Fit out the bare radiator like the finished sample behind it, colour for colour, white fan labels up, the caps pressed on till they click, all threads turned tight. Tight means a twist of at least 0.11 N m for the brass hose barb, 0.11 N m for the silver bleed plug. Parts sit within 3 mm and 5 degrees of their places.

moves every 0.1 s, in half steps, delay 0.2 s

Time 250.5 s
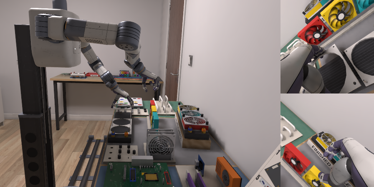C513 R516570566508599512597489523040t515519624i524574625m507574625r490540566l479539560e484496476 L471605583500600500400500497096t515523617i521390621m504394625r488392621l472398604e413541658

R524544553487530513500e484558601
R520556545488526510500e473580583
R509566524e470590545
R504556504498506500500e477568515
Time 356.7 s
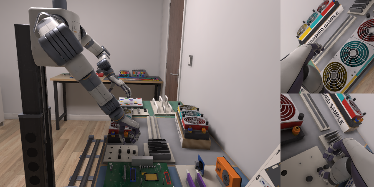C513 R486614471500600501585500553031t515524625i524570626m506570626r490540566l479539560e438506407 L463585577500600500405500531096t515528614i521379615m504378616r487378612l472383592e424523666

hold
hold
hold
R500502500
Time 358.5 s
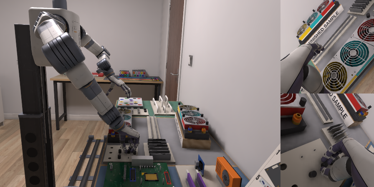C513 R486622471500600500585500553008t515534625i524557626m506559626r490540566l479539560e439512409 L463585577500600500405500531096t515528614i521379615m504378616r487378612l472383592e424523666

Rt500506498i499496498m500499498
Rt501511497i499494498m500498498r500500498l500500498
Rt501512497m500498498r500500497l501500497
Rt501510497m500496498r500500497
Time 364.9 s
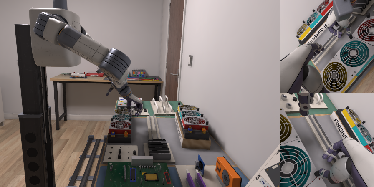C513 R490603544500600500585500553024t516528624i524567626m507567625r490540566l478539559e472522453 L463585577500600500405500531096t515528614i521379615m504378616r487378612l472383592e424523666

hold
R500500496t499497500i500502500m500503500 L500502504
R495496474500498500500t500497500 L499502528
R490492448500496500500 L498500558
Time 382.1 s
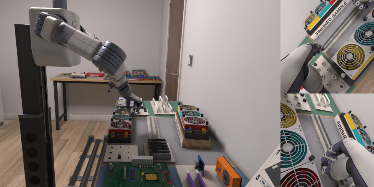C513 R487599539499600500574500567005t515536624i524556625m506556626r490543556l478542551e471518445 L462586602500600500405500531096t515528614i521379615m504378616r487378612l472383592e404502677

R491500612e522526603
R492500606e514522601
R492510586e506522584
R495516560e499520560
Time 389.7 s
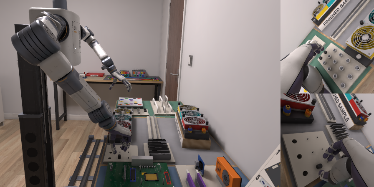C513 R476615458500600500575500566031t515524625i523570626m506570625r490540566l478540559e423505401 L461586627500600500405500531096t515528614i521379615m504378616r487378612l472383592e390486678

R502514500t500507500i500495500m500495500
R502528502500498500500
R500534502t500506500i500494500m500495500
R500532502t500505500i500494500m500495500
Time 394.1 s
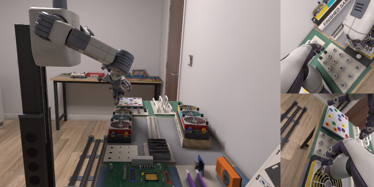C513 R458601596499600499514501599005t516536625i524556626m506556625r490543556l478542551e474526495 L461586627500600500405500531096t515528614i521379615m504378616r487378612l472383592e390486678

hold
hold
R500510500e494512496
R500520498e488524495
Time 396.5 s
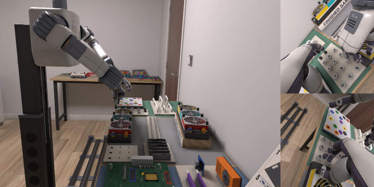C513 R459603602500600500514500599026t516527624i524567625m506567625r490540563l478540557e463542496 L461586627500600500405500531096t515528614i521379615m504378616r487378612l472383592e390486678

R500516500r500500502e484518499
R500522498r500500502l501500501e482522499
R502530498e480522499
R504534498t500501501e478522499
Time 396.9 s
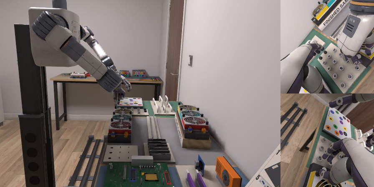C513 R458605602500600500514500599026t515526624i524567625m506567625r490540565l478539559e460546497 L461585627500600500405500531096t515528614i521379615m504378616r487378612l472383592e390486678

R504536496
R504534494
R506524494t501503501e486518491
R506512496e488516491
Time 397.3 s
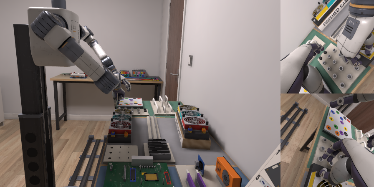C513 R458605603499600500513500599026t514526624i524567625m506567625r490540566l479539559e458547497 L461585626500600500405500531096t515528614i521379615m504378616r487378612l472383592e390486678

R504500498
R504490498
R502488498
Rt500500499
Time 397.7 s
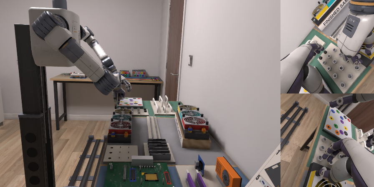C513 R459604602499600499514501599024t515528625i524567625m506567625r490540566l479539559e458548496 L461586627500600500405500531096t515528614i521379615m504378616r487378612l472383592e390486678

Rt500499499
hold
R500496500
R502472496
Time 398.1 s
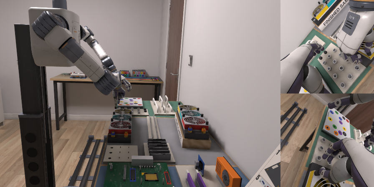C513 R459603602500600500514500599024t515527624i524567625m506567625r490540566l479539559e458548496 L461586627500600500405500531096t515528614i521379615m504378616r487378612l472383592e390486678

R505448486500504500500
R518446453500514500500
R531458421500522500500
R538468400500526500500
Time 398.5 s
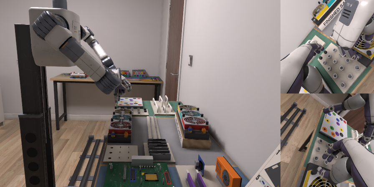C513 R460594598500600500518500598025t515527624i524567625m506567625r490540566l479539559e460547491 L461586627500600500405500531096t515528614i521379615m504378616r487378612l472383592e390486678

R538474396498528500500
R540476396498528500500e500492406
R538478398500526500500e496488406
R540476398500528500500
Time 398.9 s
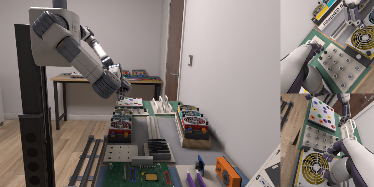C513 R468588576500600500538500593025t515527624i524567625m506567625r490540566l479539559e461546471 L461586627500600500405500531096t515528614i521379615m504378616r487378612l472383592e390486678

R538478396498528500500
R538478396498528500500
R538478396498528500500
R540476396500528500500
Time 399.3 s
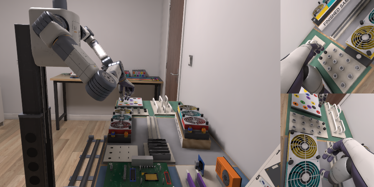C513 R477583554500600500556500583025t515527624i524567625m506567625r490540566l479539559e457544451 L461586627500600500405500531096t515528614i521379615m504378616r487378612l472383592e390486678

R540476396500528500500e472464417
R538478398500526502500
R540476396498526500500
R540476398498528500500
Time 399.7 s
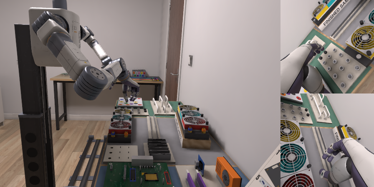C513 R485578532500600500572500570025t515527624i524567625m506567625r490540566l479539559e451537433 L461586627500600500405500531096t515528614i521379615m504378616r487378612l472383592e390486678

R538476398500528500500
R538478398500528500500
R538476396500528500500
R540476396500528500500e462448448
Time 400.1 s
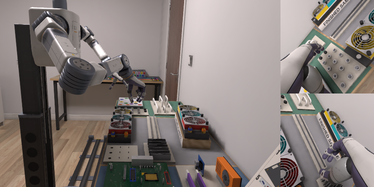C513 R494573510500600500585500553025t515527624i524567625m506567625r490540566l479539559e442528419 L461586627500600500405500531096t515528614i521379615m504378616r487378612l472383592e390486678

R536478404500526500500
R523486439498516500500
R509496480
hold
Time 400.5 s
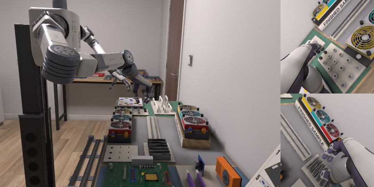C513 R501568490500600500593500538025t515527624i524567625m506567625r490540566l479539559e435519410 L461586627500600500405500531096t515528614i521379615m504378616r487378612l472383592e390486678

R500500502
hold
hold
hold
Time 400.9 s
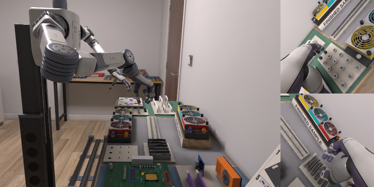C513 R501568491500600500593500538025t515527624i524567625m506567625r490540566l479539559e435519410 L461586627500600500405500531096t515528614i521379615m504378616r487378612l472383592e390486678

hold
hold
hold
hold
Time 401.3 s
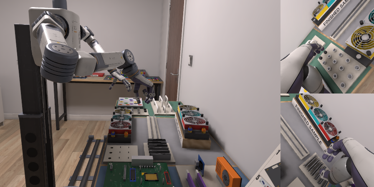C513 R501568491500600500593500538025t515527624i524567625m506567625r490540566l479539559e435519410 L461586627500600500405500531096t515528614i521379615m504378616r487378612l472383592e390486678

hold
hold
hold
hold
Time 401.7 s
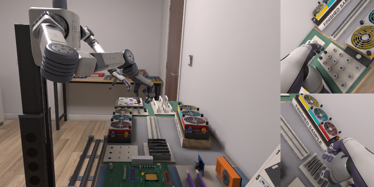C513 R501568491500600500593500538025t515527624i524567625m506567625r490540566l479539559e435519410 L461586627500600500405500531096t515528614i521379615m504378616r487378612l472383592e390486678

hold
hold
hold
hold
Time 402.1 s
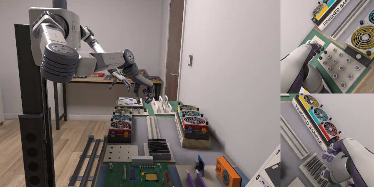C513 R501568491500600500593500538025t515527624i524567625m506567625r490540566l479539559e435519410 L461586627500600500405500531096t515528614i521379615m504378616r487378612l472383592e390486678

done
